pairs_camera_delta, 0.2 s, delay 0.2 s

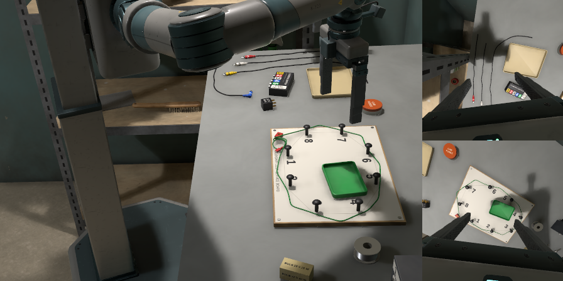R 287 -85 1312, 8 83 56, 30 51 -80, 128. L 296 -373 1819, 7 83 56, 30 51 -80, 128. Camera 867, -8 -83 -56

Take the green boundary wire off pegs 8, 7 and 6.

R: position x=-8 y=+1 z=+20 rotation rx=-0.1 ry=-0.9 rz=-0.5 grip=-57 | L: position x=+0 y=+0 z=+1
